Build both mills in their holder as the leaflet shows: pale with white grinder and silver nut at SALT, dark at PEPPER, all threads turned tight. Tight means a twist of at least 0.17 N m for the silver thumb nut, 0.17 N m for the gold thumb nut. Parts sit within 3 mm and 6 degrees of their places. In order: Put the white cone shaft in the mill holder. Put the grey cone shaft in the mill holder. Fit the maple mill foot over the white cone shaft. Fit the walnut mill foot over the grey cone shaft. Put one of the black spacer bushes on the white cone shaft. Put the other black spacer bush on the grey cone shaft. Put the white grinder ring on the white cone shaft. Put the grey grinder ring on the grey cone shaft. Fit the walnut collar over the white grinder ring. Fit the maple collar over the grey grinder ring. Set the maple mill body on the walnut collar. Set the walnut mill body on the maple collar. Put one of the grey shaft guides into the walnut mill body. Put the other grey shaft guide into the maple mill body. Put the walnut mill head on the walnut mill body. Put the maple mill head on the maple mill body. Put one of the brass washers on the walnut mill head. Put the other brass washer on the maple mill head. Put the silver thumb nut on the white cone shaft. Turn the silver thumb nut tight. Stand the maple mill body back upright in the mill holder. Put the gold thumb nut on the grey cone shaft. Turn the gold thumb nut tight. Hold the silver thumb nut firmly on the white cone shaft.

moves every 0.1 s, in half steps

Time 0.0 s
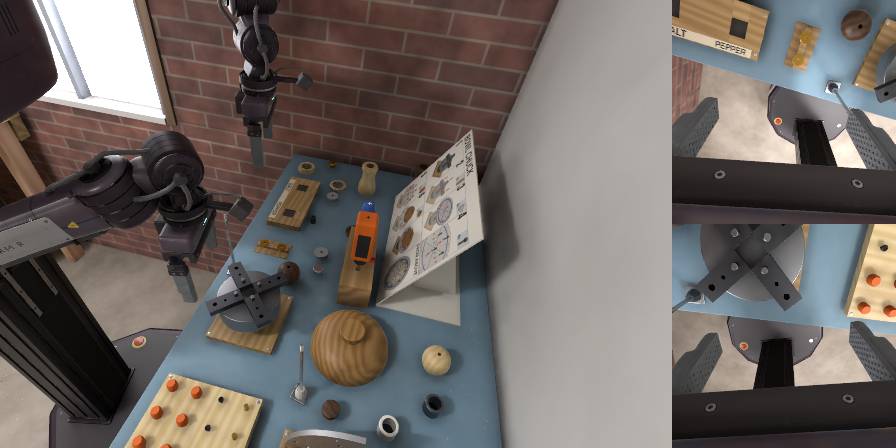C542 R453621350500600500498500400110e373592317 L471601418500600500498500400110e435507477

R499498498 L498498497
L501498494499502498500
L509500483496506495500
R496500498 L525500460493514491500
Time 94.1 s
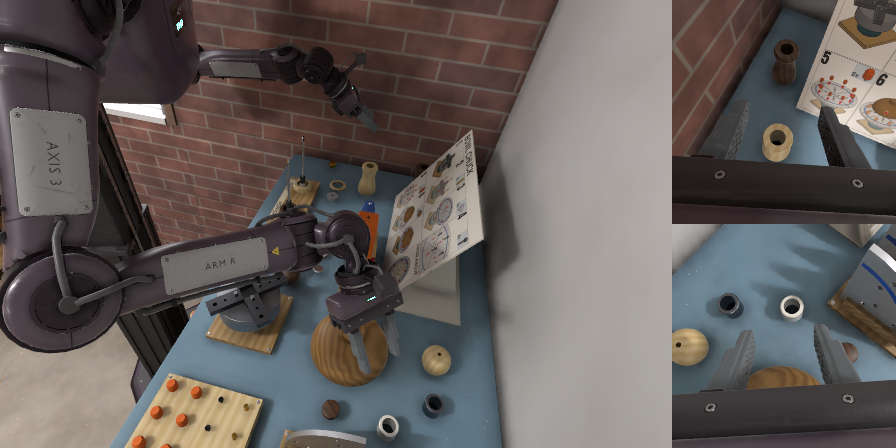C542 R531636319531579447413500450049e440574303 L537610478574567508511500401060e408584494

R513530490500536500500
R511528491500534500500
R510528490500534500500
R510530490500534500500
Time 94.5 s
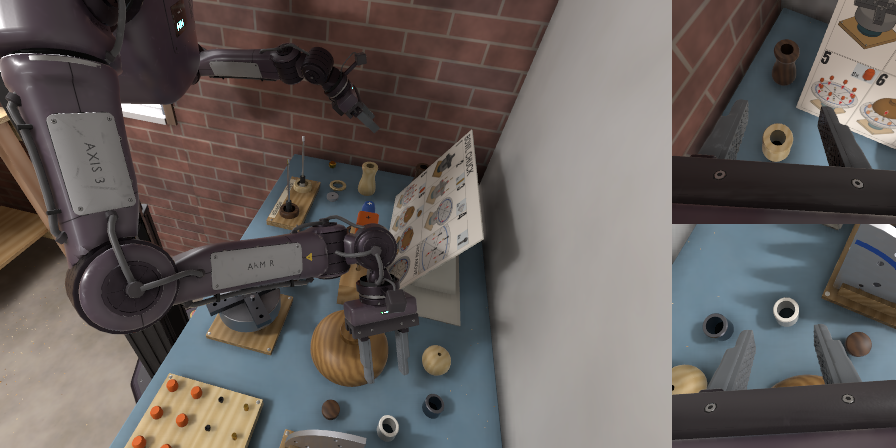C542 R534643316515579440403500476049e451577310 L537610478574567508511500401060e408584494

R511530491500534500500
R511524494502530499500
R508520494502526499500
R502512496500514500500
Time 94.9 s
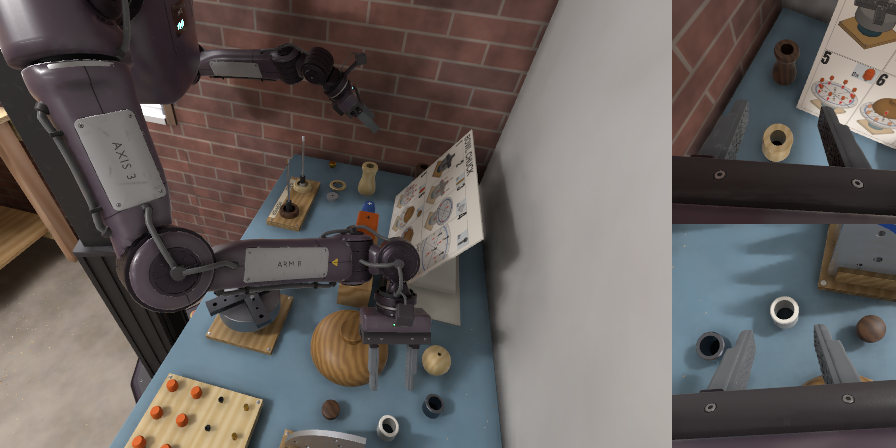C542 R537648314502579439400500497049e458580319 L537610478574567508511500401060e408584494

R500502500500504500500
hold
hold
R497498500
hold
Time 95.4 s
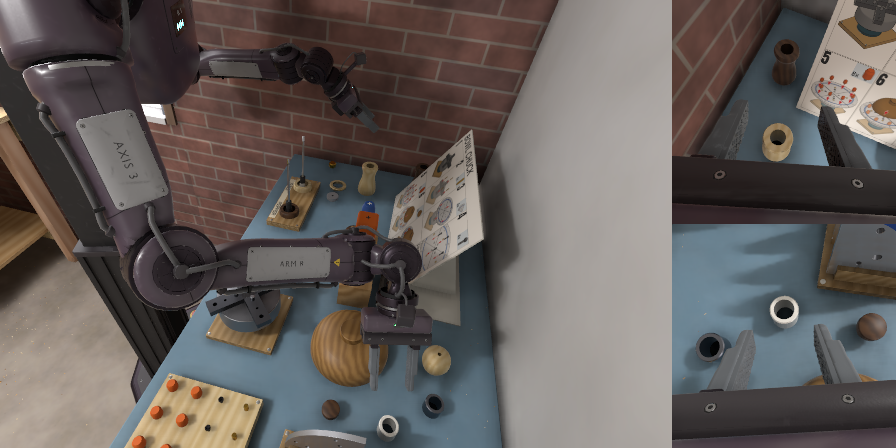C542 R537648314501579439400500498049e459580320 L536610478574567508511500401060e408584494

R497498500
hold
hold
R497512487
R498528471
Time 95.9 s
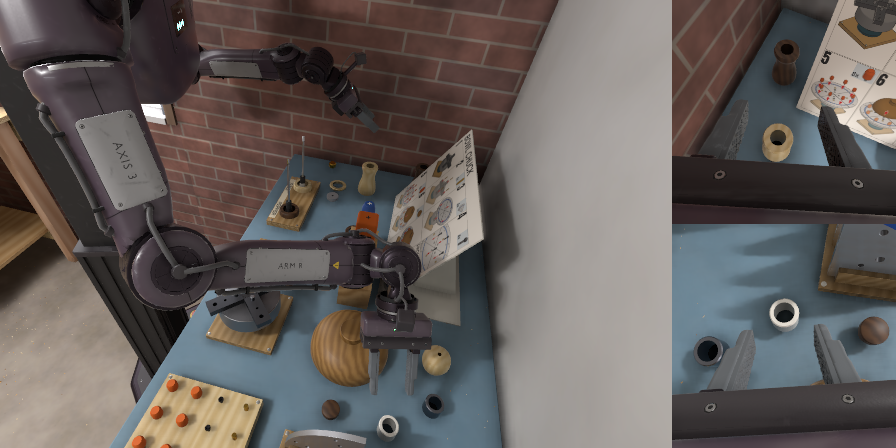C542 R537650312501579438400500498049e458581320 L536610478574567508511500401060e408584494

R498540461
R500546457
R497540464
R498526474500500500494
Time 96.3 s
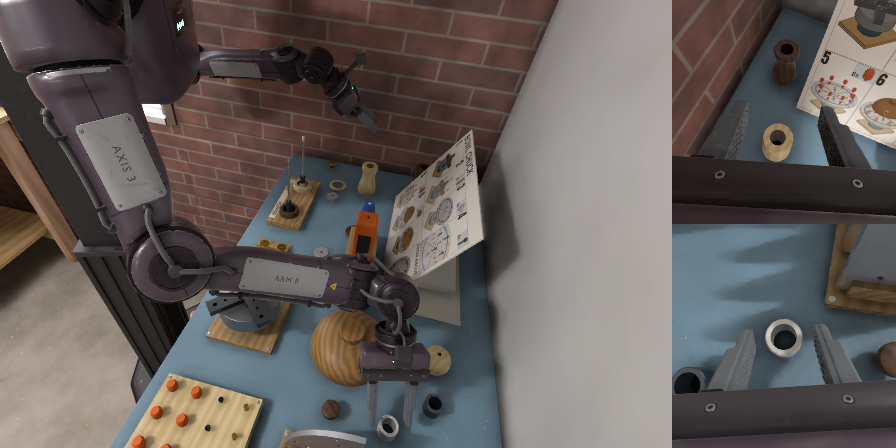C542 R537660304501579439400500498049e456583325 L537610478574567508511500401060e408584494

R498516484
R499508493
R499502498
hold
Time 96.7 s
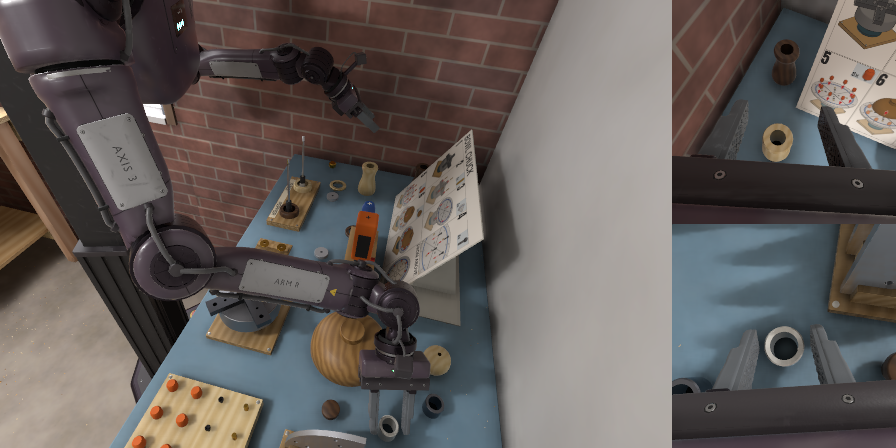C542 R537662302501579439400500498043e457584326 L537610478574567508511500401060e408584494

R497498500500498500494
hold
R497498500499500498494
R498498501
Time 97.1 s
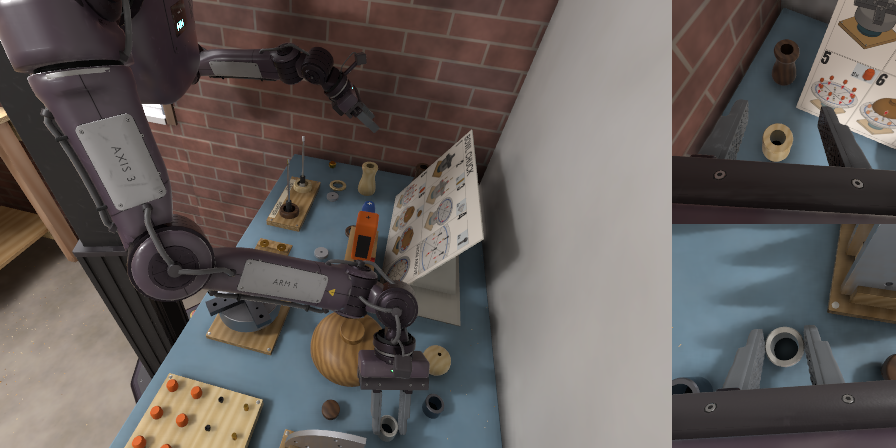C542 R537662302502579438400500497033e456584326 L536610478574567508511500401060e408584494

R498498501500500500494
hold
hold
R498482501 L497480502
R497464502500496500500 L498458504
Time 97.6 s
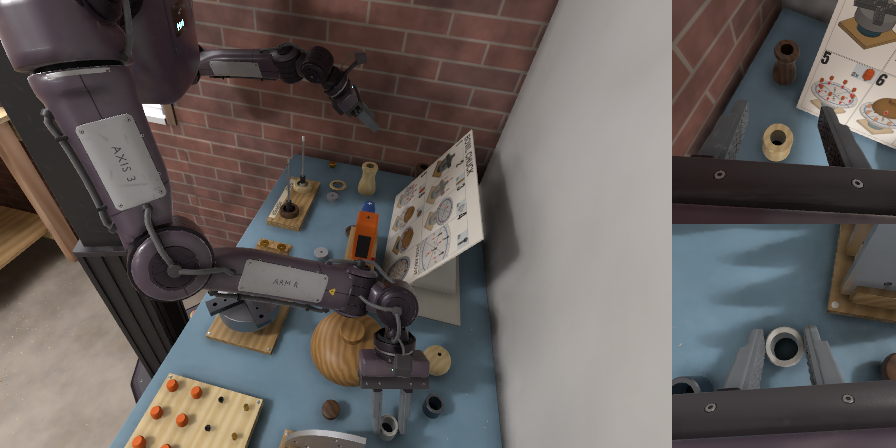C542 R537660302502579438400500497033e456583325 L537609478574567508511500401060e408584493

R492454506500486500500 L498432504
R485454514500474500500 L496418508
R485456519500468500500 L496430508
R484460522500466500500 L496450505
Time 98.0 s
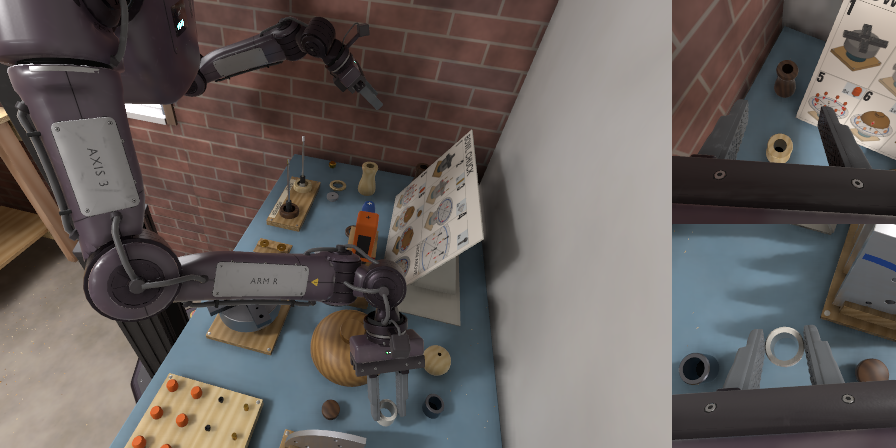C542 R535650305513579440402500480033e448581316 L536593479574567508511500401060e413588483

R484462522500466500500 L500474503
R484462522500466500500 L500492503
R486462524500466500500
R486462524499466498500
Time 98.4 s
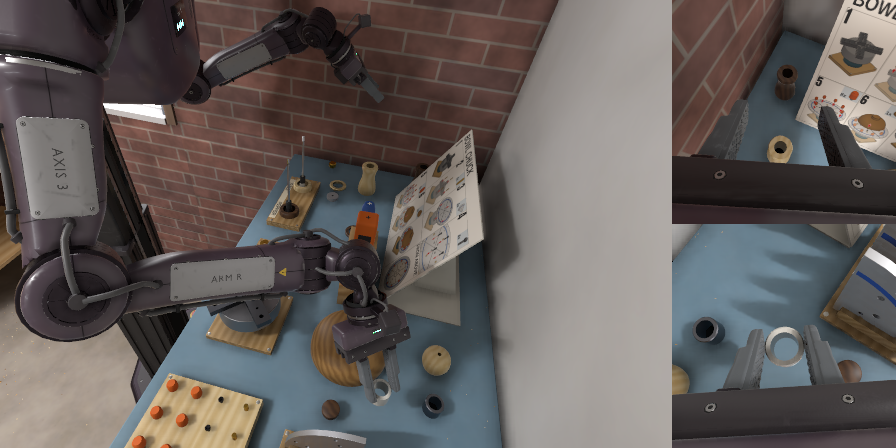C542 R532642310528579446411500454033e438578308 L537590480574567508511500401060e416590478

R484462525499466498500
R483462523500466500500
R483462523500466500500
R484462525500466500500e451486490
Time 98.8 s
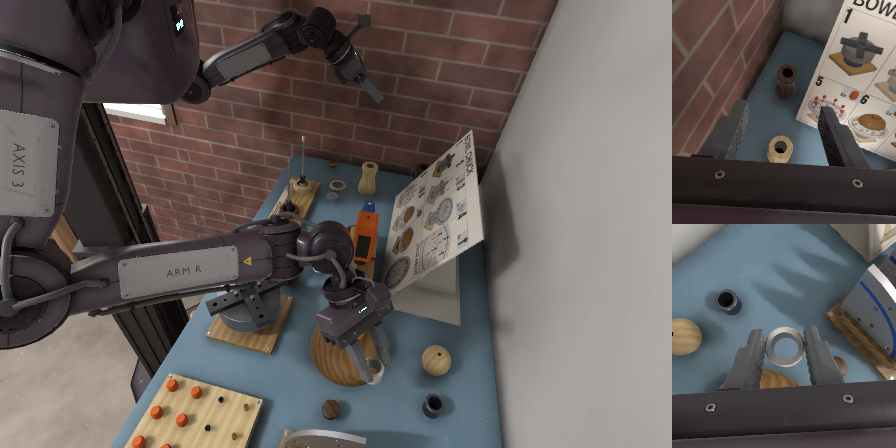C542 R529634316542579455426500432033e426575304 L536590480574567508511500401060e416590478

R484462525500466500500e449488496
R484462525500466500500e445494510
R482462526500466500500e443498521
R482460526500466500500e440502531
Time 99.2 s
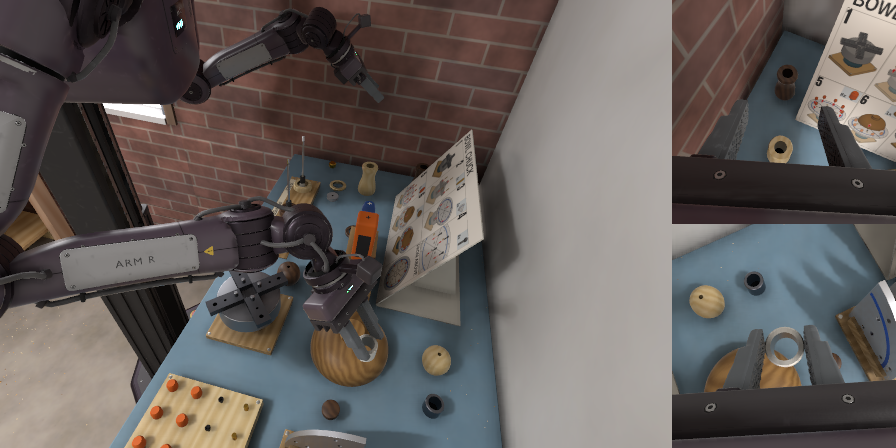C542 R525625322552579468447500415033e414572305 L536590480574567508511500401060e416590478

R482460526499466498500e441508541
R482462526499466498500e446512552
R482462526500466500500e454514561
R482462526500468500500e466518567
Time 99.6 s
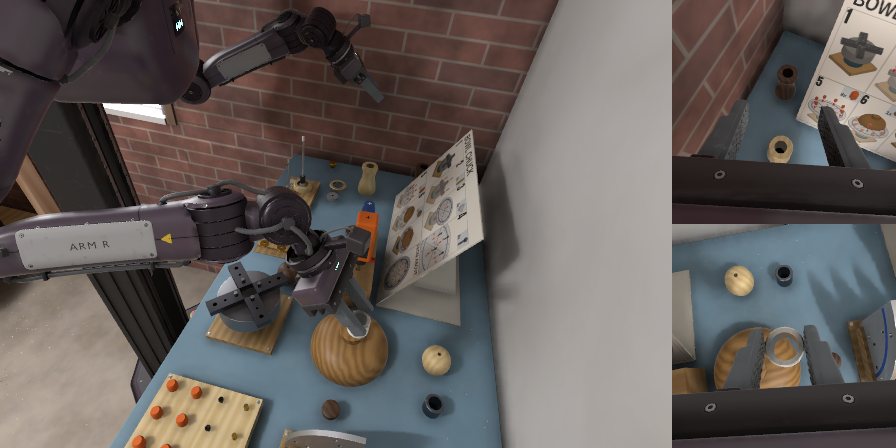C542 R522617327559579482471500404033e401574316 L536590480574567508511500401060e416590478

R481468525500470500500e481522560
R483474521500474500500e496520546
R490486510501486502500e504514528
Re506506511
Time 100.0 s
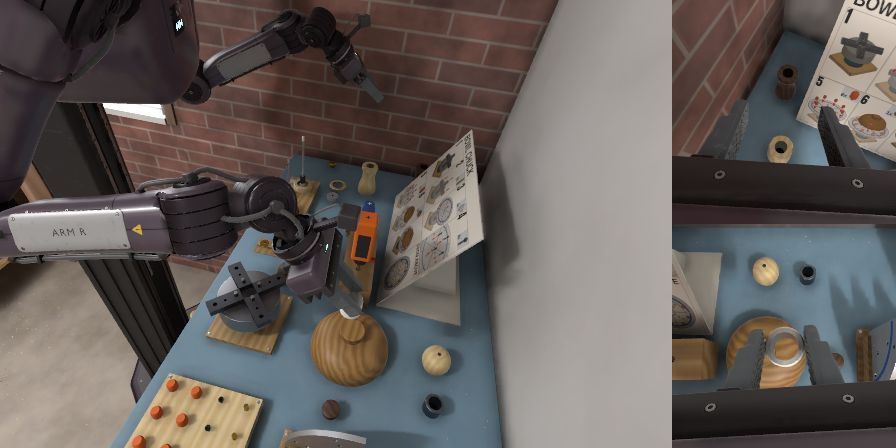C542 R519611331561579493489500401033e399578326 L536590480574567508511500401060e416590478

R498500501
hold
hold
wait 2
L496498501
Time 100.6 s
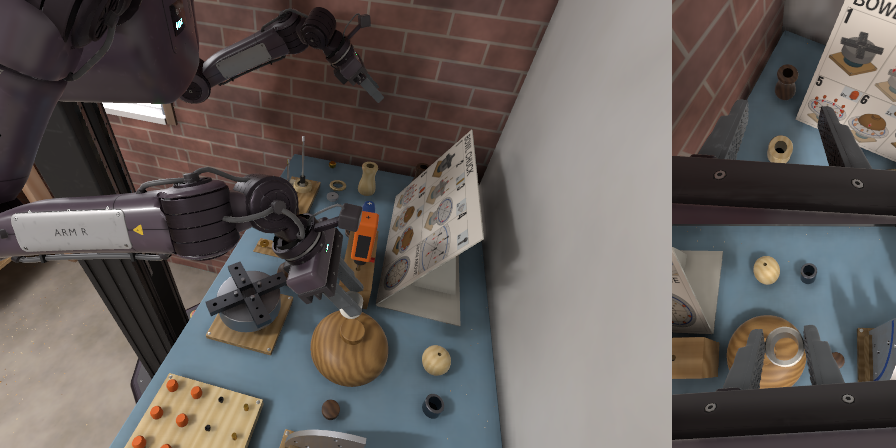C542 R519611331561579493489500401033e399578327 L536590480574567508511500401060e416589479

hold
hold
hold
B497503500
B489510500
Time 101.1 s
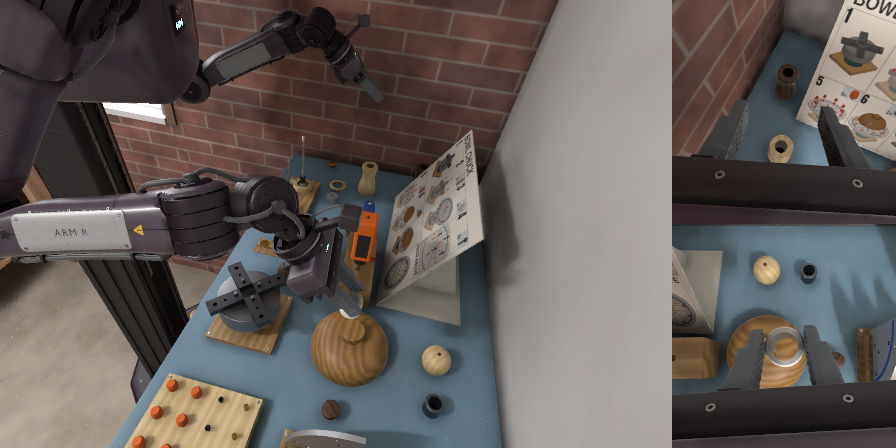C542 R519612332561579493489500401033e398578327 L536590480574567508511500401060e415590479

B478521500
L489496509 B468530500
B462535500
B460536500
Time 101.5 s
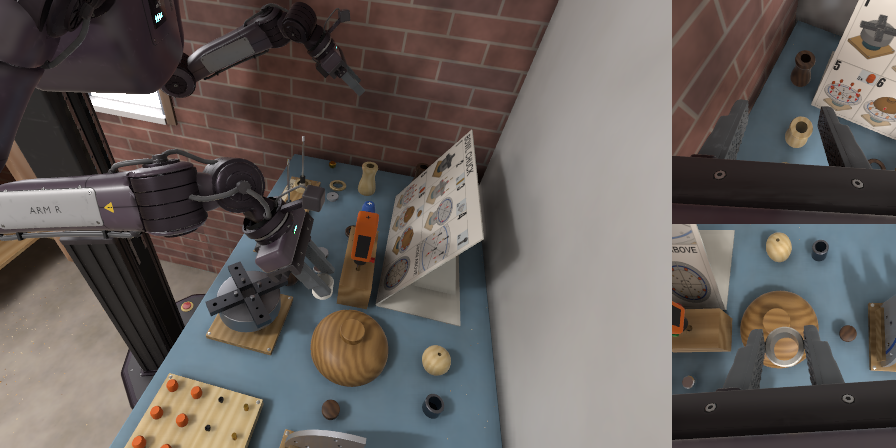C542 R504611342561579493489500401033e383577338 L522590491574567508511500401060e401590488

B464534500
B472527500
B482516500
hold
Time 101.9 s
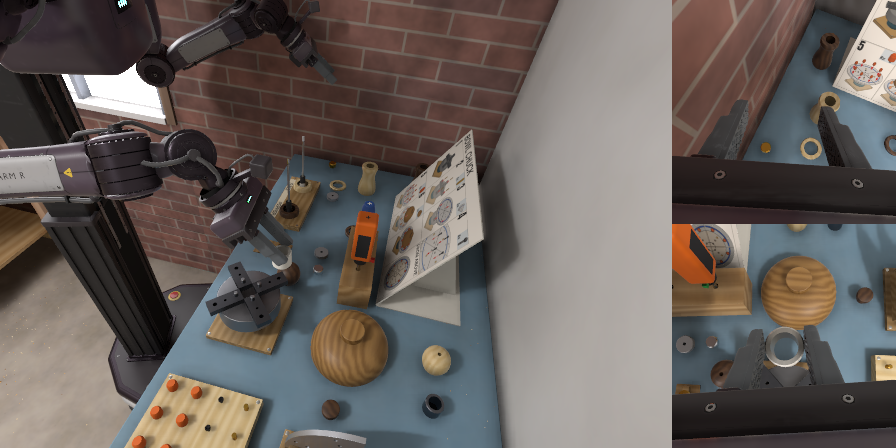C542 R489610354561579493489499401033e370578348 L506590503574567508511499401060e387590500

hold
hold
hold
hold
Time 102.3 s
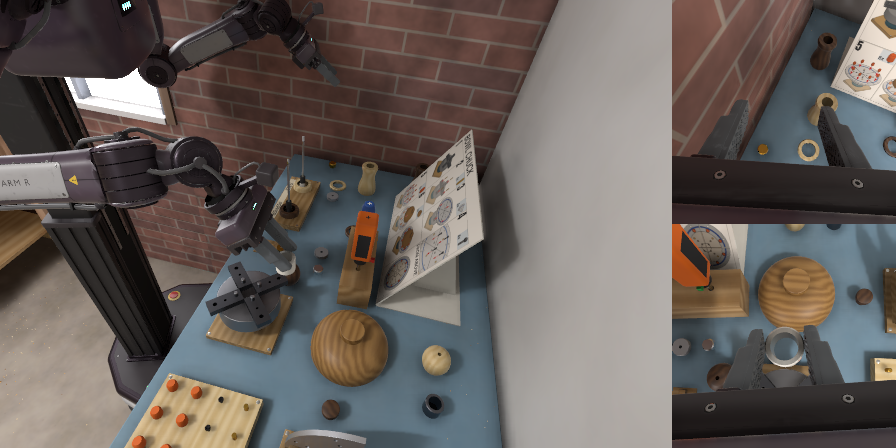C542 R491612352561579493489500401033e371578348 L509590500573567508511500401060e388590499

hold
hold
hold
hold
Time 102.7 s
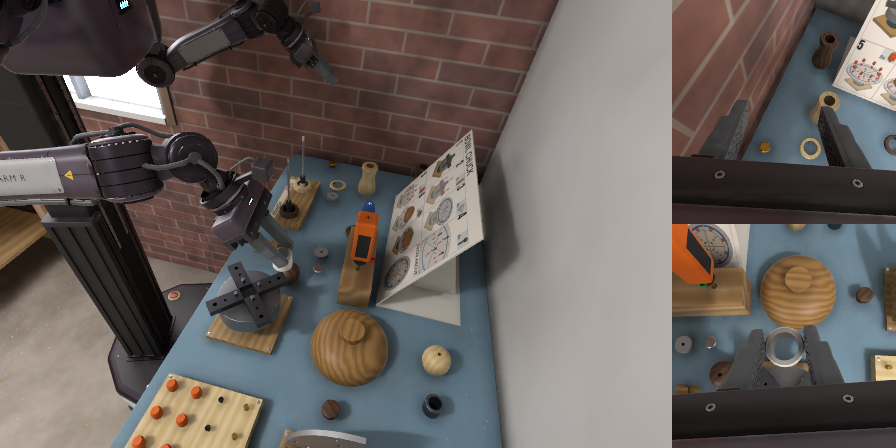C542 R490611353561579493489500401033e370578348 L507590502574567508511500401060e387590499

hold
R498496520500496500500
R496492546500492500500
R496492574499490498500
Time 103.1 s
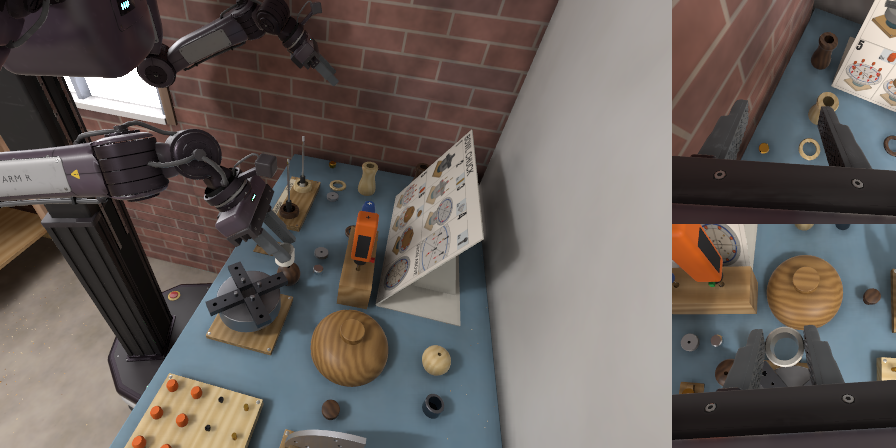C542 R490611357561579495492500400033e370578347 L508590501574567508511500401060e387590500

R499494597499486498500
R498496605500482500500
R499496607502482499500
R499494610502482499500e599490426
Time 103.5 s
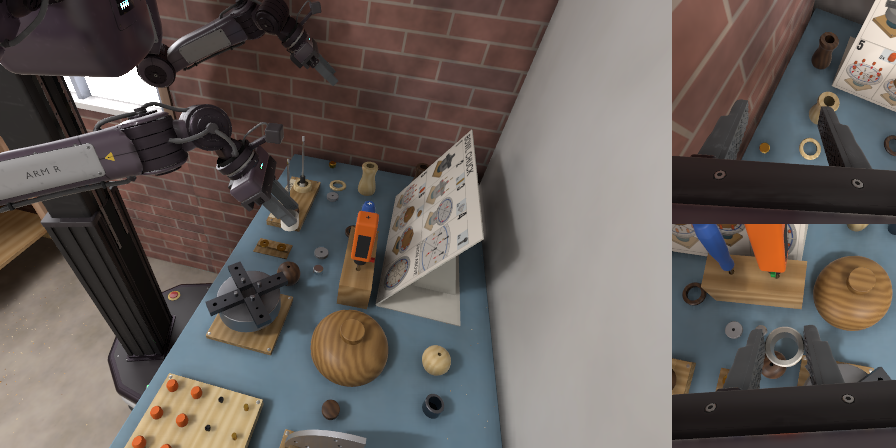C542 R490610380562579502504500400033e380574332 L507590501574567508511500401060e387590500

R496496609503482500500e616496448
R497496611503482500500e620504475
R496496612500482500500e613512506
R494494613500482500500e603518529
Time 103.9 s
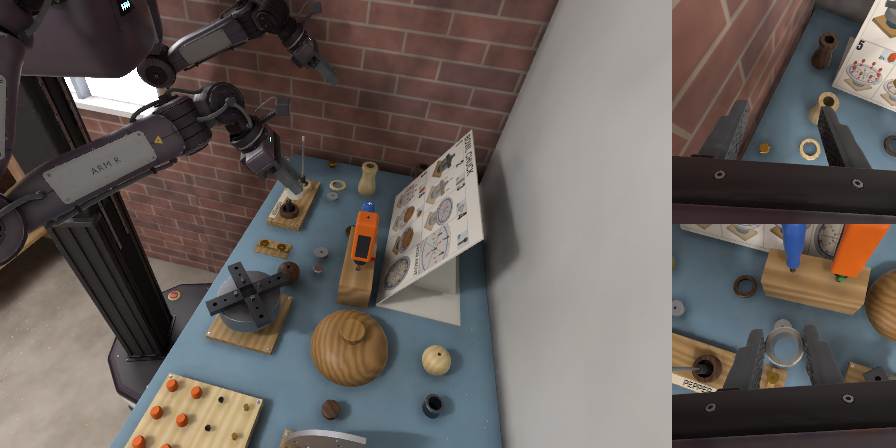C542 R491609403560579510517499401033e407574324 L508590501574567508511500401060e387590499

R494494613502482499500
R494494613502482499500
R494494613501482502500
R494496613501482502500
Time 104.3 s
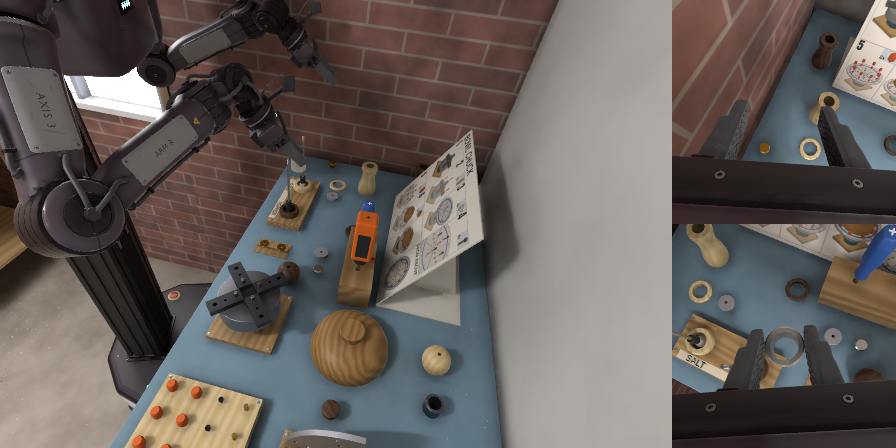C542 R491608428559579518530499404033e427578335 L508590501574567508511500401060e387589500

R493496612503482500500
R496496609502482499500
R495496608502482499500
R495496605500482500500
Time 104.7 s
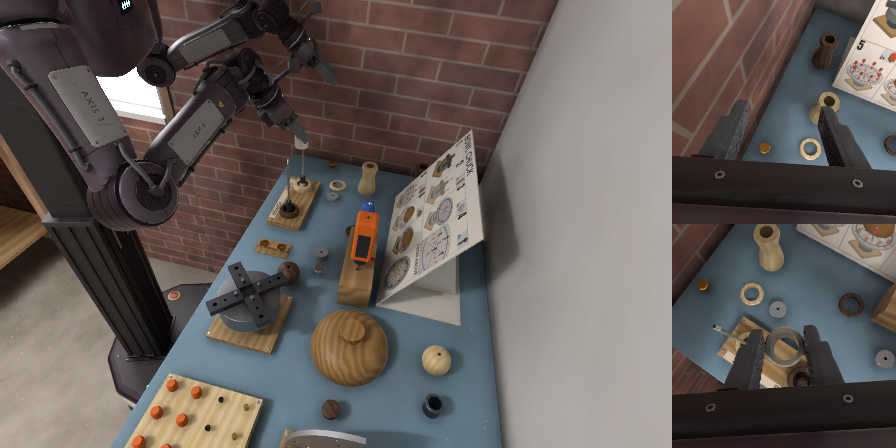C542 R490608453556579526542500409033e436582353 L507590501574567508511500401060e387589500

R496498599500482500500
R497498578503486500500
R498498552503490500500
R496500524
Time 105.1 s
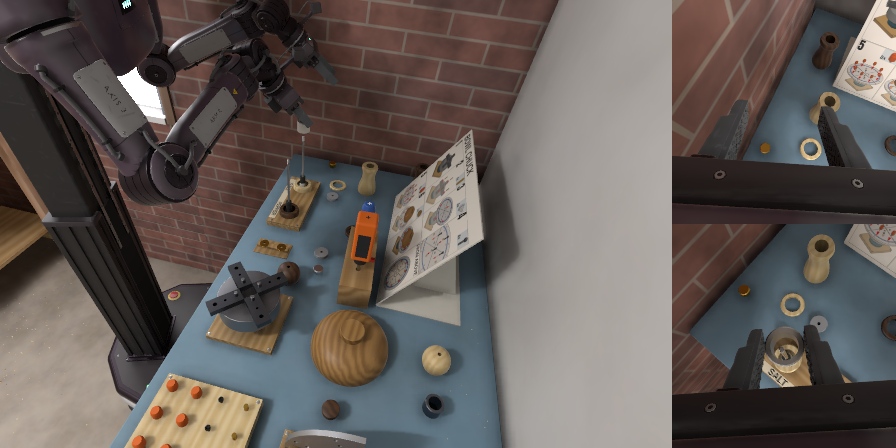C542 R490608471552579532552500414033e437584368 L507590502574567508511500401060e387589500

R497498502
hold
hold
hold
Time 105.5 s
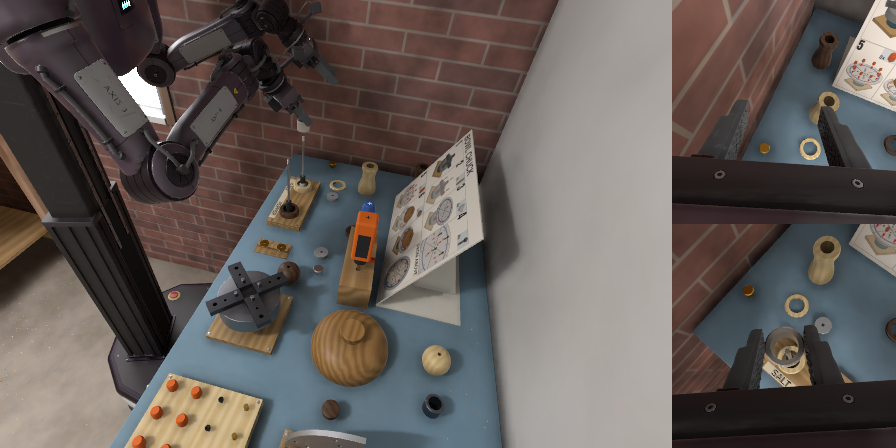C542 R490608472552579532552500415033e437584369 L507590501574567508511500401060e387589500

hold
hold
R498500497
hold
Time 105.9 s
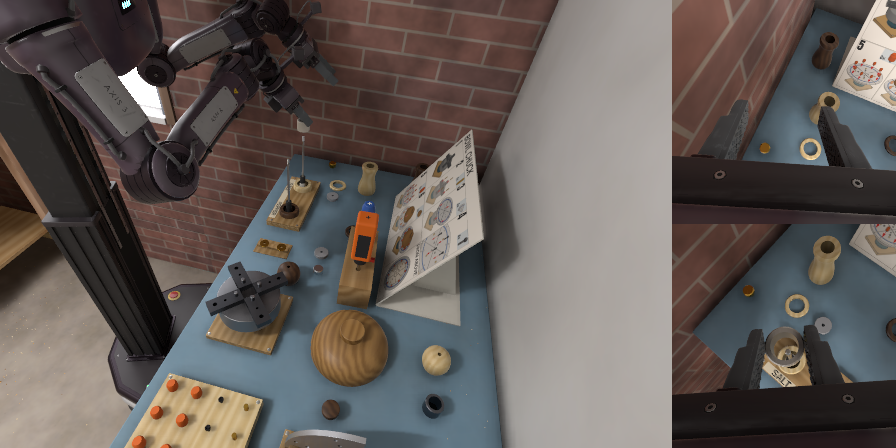C542 R490608472552579532552500415033e438584369 L507590502574567508511500401060e387589500

hold
hold
R499518496
R499544496500500497500
R498570497
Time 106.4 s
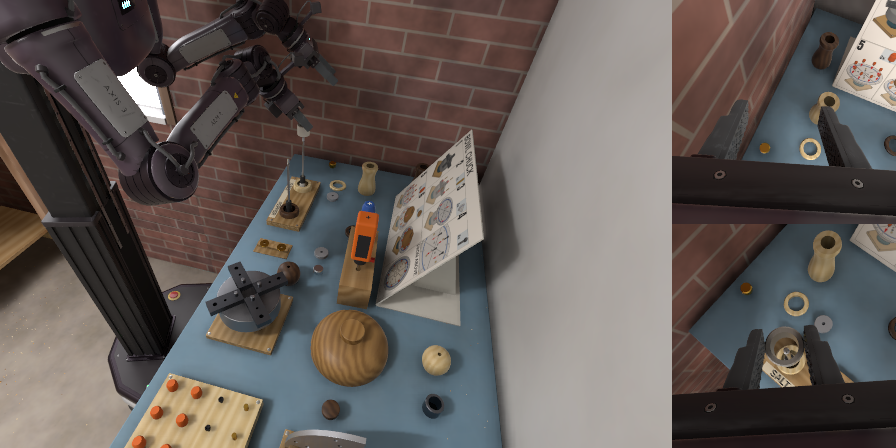C542 R490613472553579532552500415033e438584367 L507590502574567508511500401060e387589500

R498588497
R499598498
R499600498
R496598498e496504511
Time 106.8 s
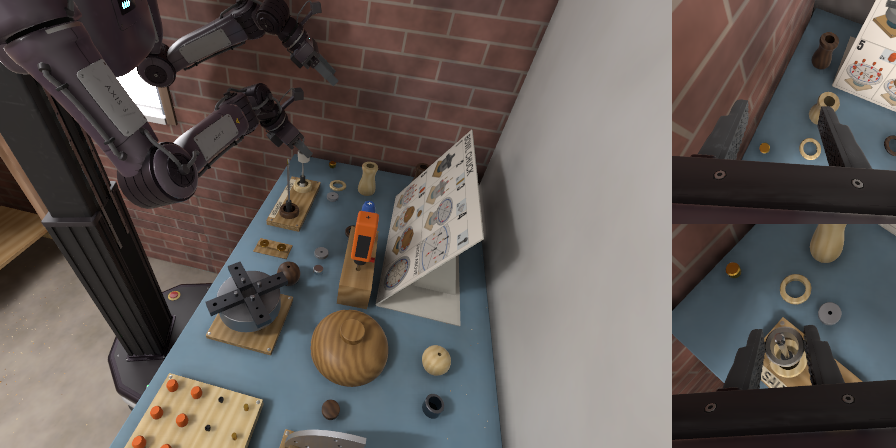C542 R491635472553578532552499415033e437584367 L507590502574567508511500401060e387589500

R495592496e497504515
R498570497
R496548498
R496530498
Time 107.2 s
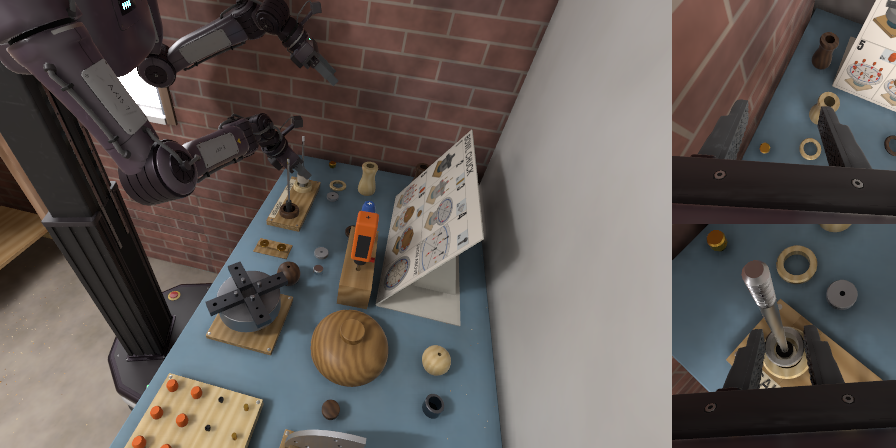C542 R490651472553578532552500415033e436585370 L507590502574567508511500401060e387590499

R498520497
R499514498
R499512498
hold
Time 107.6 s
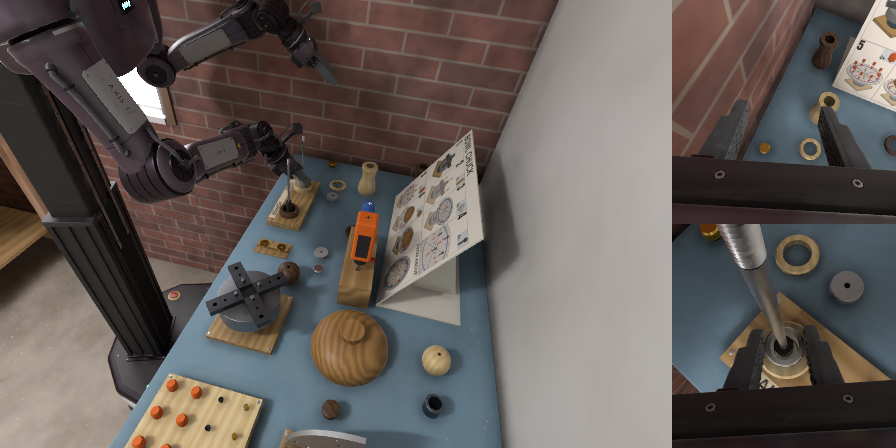C542 R490656471553578532552500415033e435585372 L507590502574567508511500401060e387590499

hold
hold
hold
R498500497500500500517
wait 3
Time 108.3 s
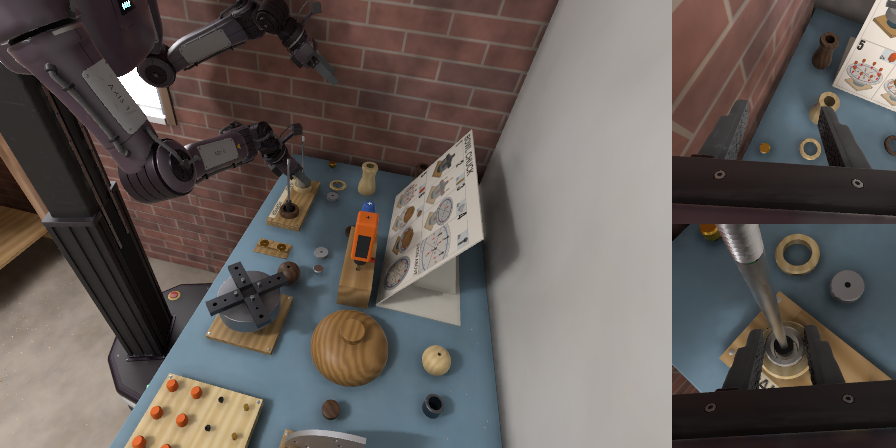C542 R490656471553578532552500415041e435585371 L507590502574567508511500401060e387590499

hold
hold
R492492496
R480480488
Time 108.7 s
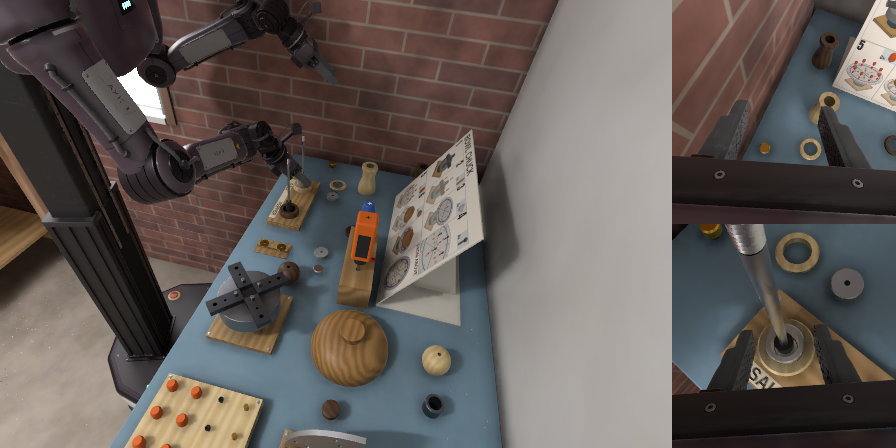C542 R489655471553578532552500415050e435585371 L507590502574567508511500401060e387590499

R466466476
R454452467
R457438465500502500500
R476424463500504500500e510488454
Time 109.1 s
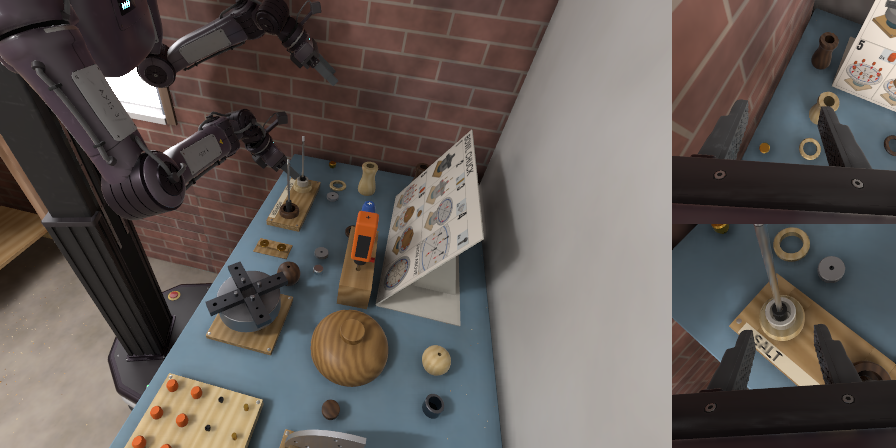C542 R480643464553578532551500414050e434585361 L507590501574567508511500401060e387590499

R493412462500506500500e514484456
R508408461500506500500e509486463
R516408455500508500500
R519416443500510500500
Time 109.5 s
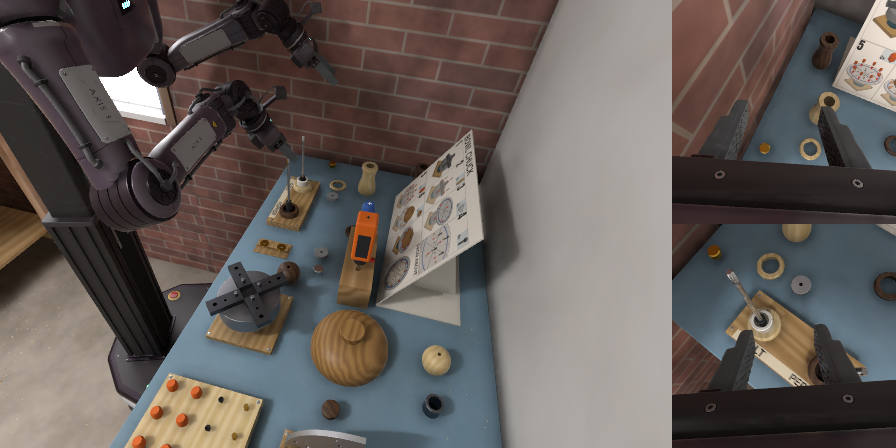C542 R482625456554578530548500412050e436581351 L508590502574567508511500401060e387589500

R522430427500514500500
R527450414499516498500
R531468403499518498500
R531482400500518500500
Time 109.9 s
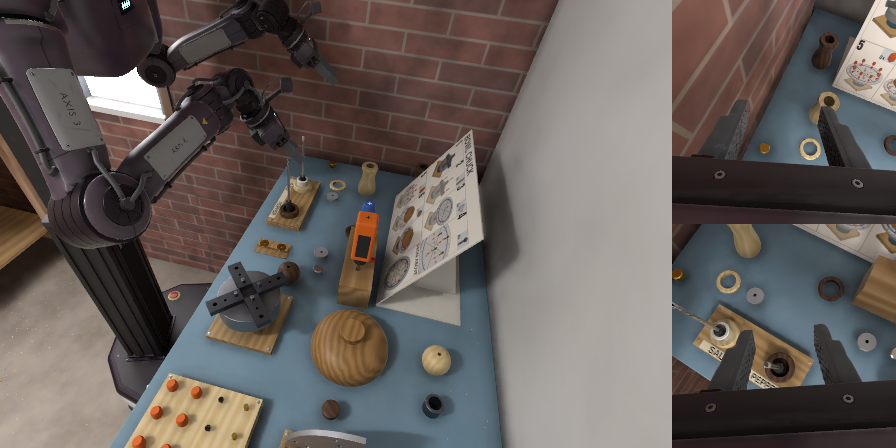C542 R489613435558579522536500407050e430579339 L507590501574567508511500401060e387589499

R531488400500518500500
R531488400500518500500
R532488401500518500500
R531490400499520498500
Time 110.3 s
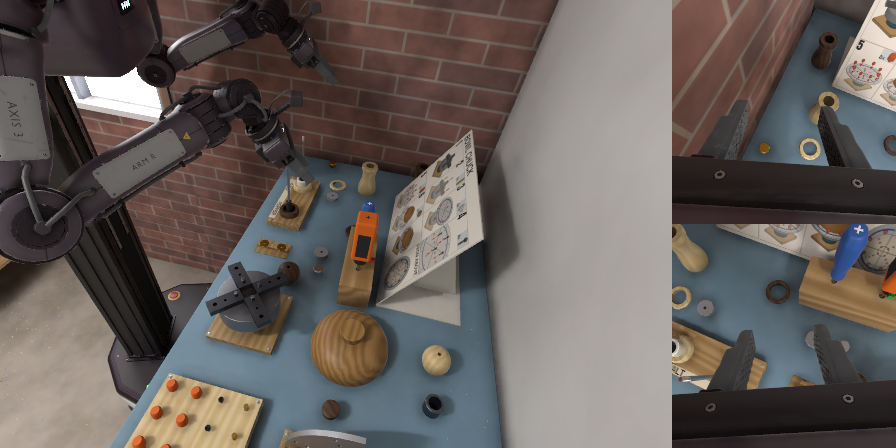C542 R496611413560579514523501403050e411580333 L507590501574567508511500401060e387589499

R533488399499520498500
R534488400499518498500
R533490399500518500500
R533488399500520500500
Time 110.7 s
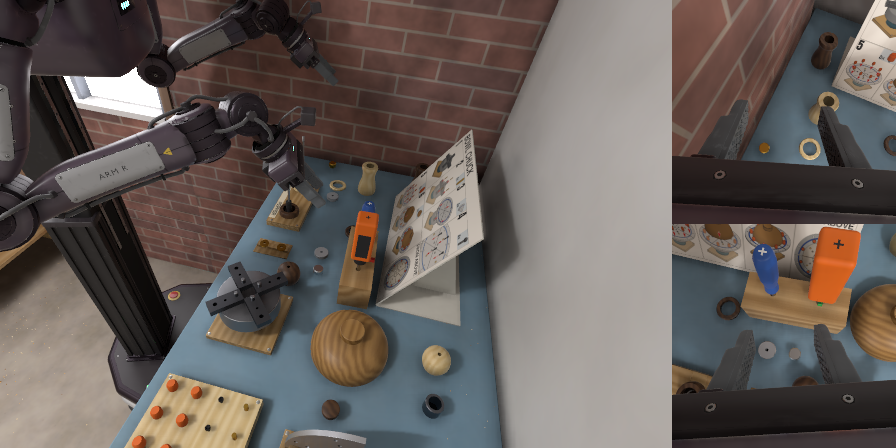C542 R503609390561579506509501400050e393584342 L507590501574567508511500401060e387589500

R532492397499520498500
R532496397499518498500
R530504398500518500500
R530516401500520500500e520512532
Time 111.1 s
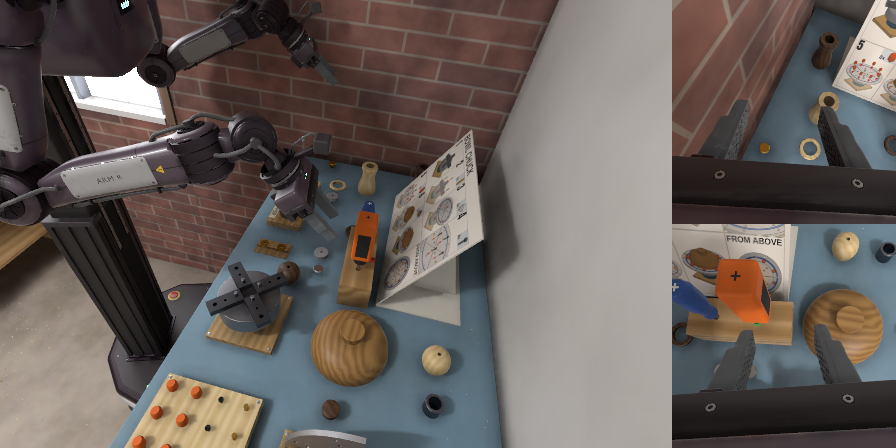C542 R510610368562579497495501400050e389588360 L507590501574567508511500401060e387589500

R529528404500518500500e524506502
R528538405499516498500e523502490
R524548410499516498500
R522552417500516500500
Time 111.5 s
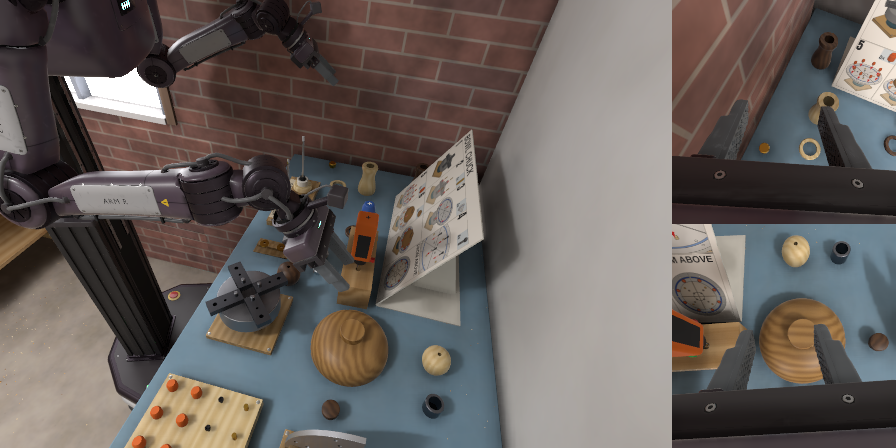C542 R517620347561579490483500402050e394589359 L508590501574567508511500401060e387590499

R519546433500514500500
R515534451499510498500
R507520469
R500506487498502501500
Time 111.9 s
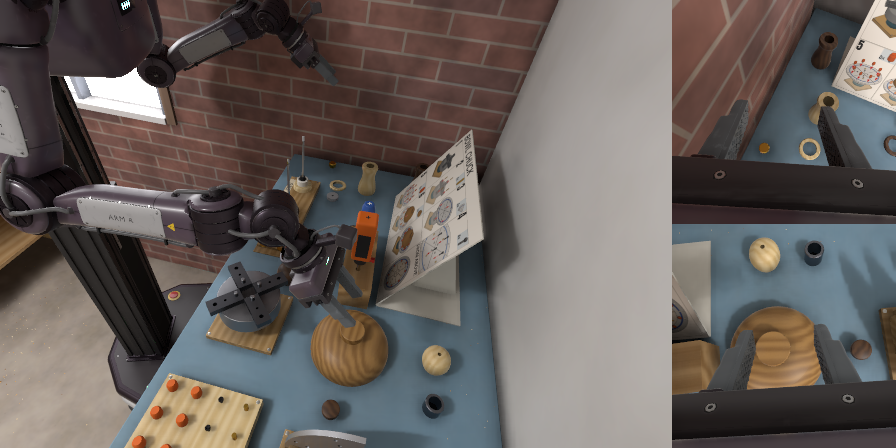C542 R520627337560579486477500403050e397589356 L508590501574567508511500401060e387590499

R497498500
hold
hold
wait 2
R497498502
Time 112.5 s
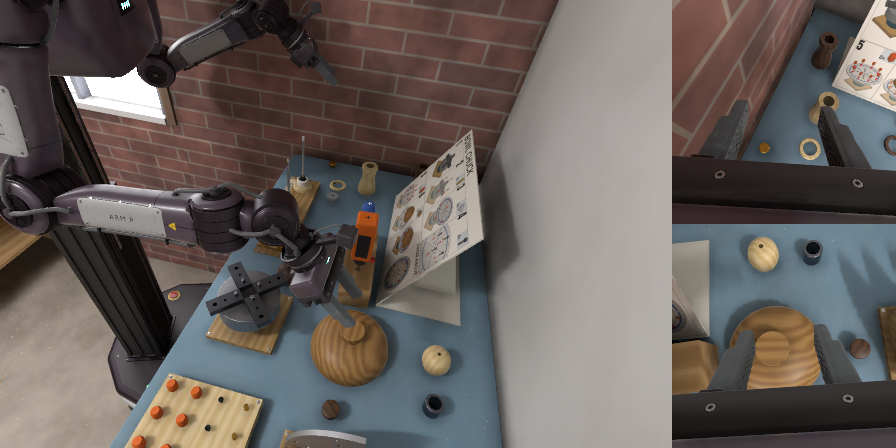C542 R520626338560579485476500403050e398589356 L507590501574567508511500401060e387590499

hold
hold
R498498501
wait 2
B506494500
B517484500
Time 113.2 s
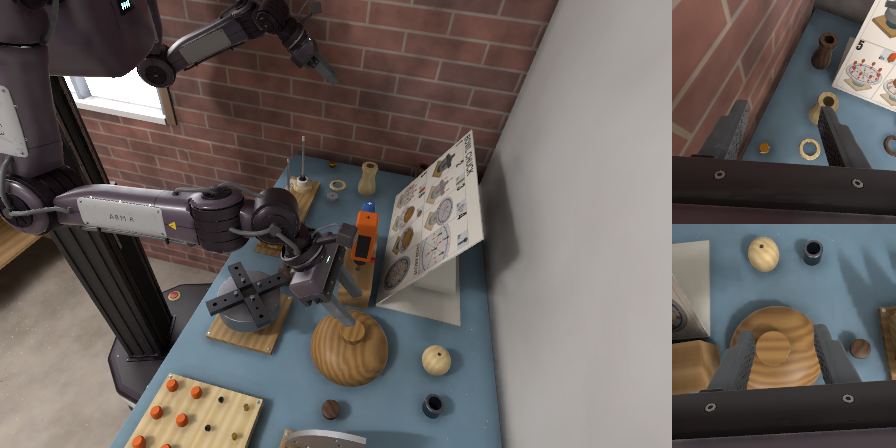C542 R520626338560579485476500403050e398589355 L508590501574567508511500401060e388590499

B528474500
B535467500
B539464500
B539464500
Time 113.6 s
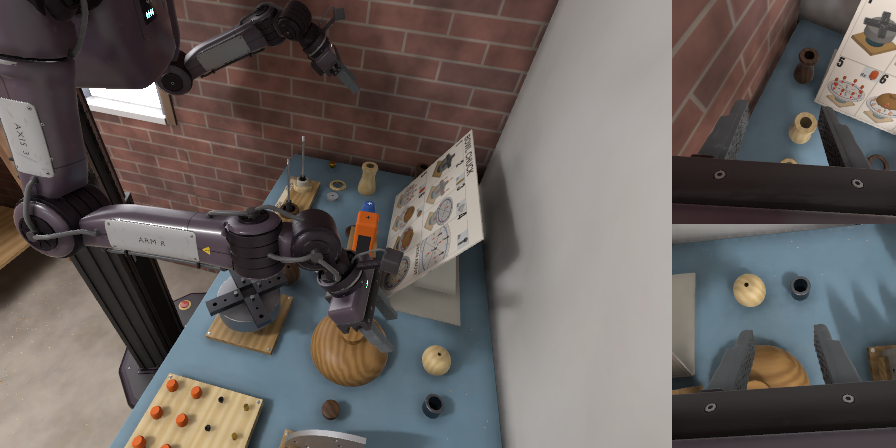C542 R537627325559579485476500403050e415589343 L525590488574567508511500401060e404589487

B534468500
B525477500
B513488500
hold
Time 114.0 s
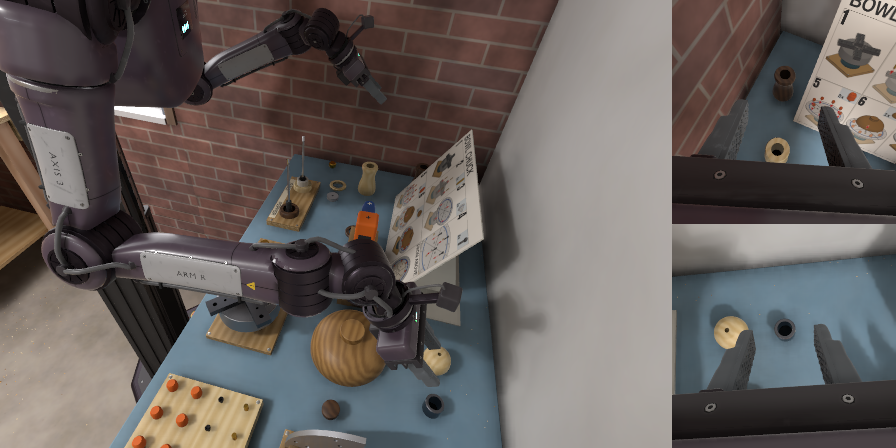C542 R550627315559579486476500403050e426589334 L538590478573567508511501401060e416590477

hold
hold
hold
hold
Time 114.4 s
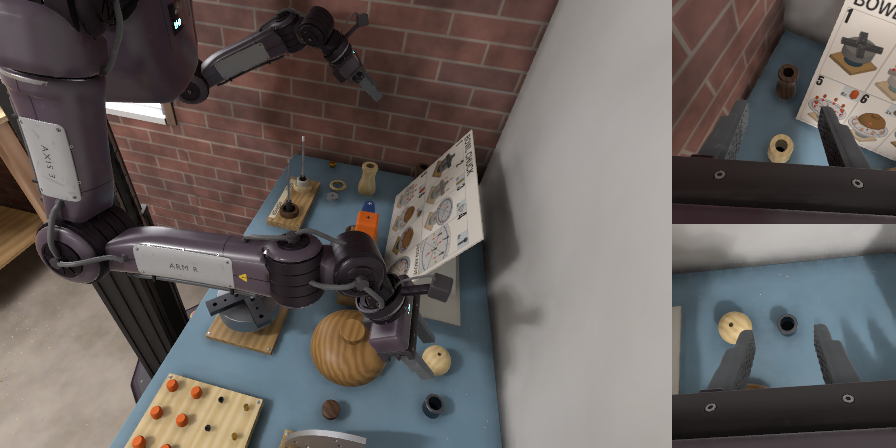C542 R548626317560579485476500403050e427589334 L536590480574567508511500401060e416590478

hold
hold
hold
hold
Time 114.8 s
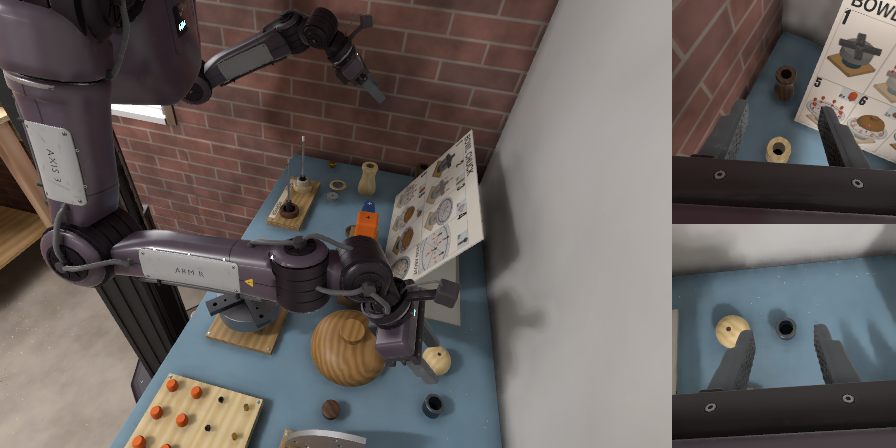C542 R549627316560579485476500403050e427589334 L537590479574567508511500401060e416590478

hold
R500510500
R500526500
R497548500
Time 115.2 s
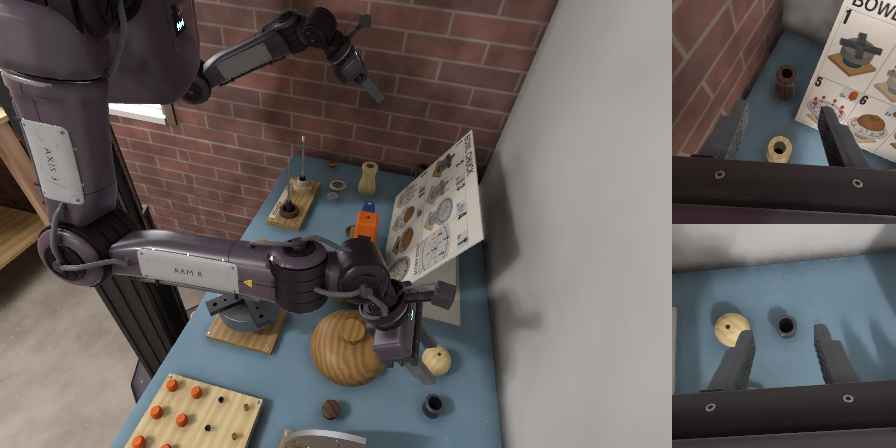C542 R549629316559579485476500403050e427589334 L537590479574567508511500401060e416590478

R494564499
R494570499
R493566498
R494552499
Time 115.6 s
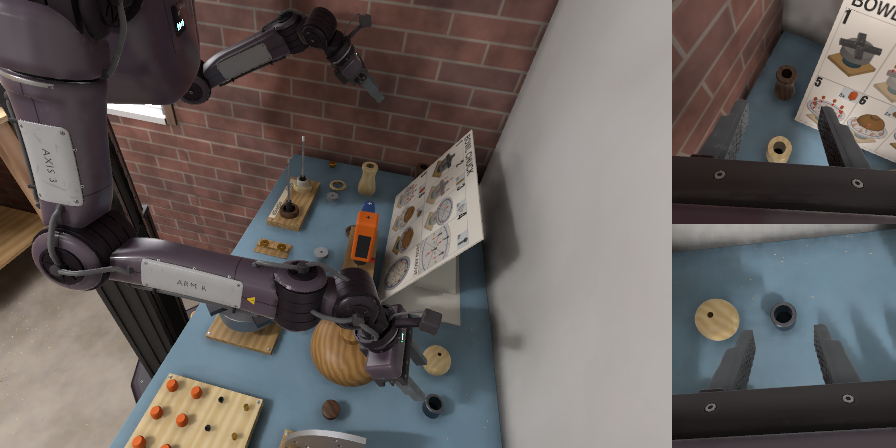C542 R548644316560579485476500403050e426589332 L537590479574567508511500401060e416590478

R497534502
R498514501
hold
R497498500
hold
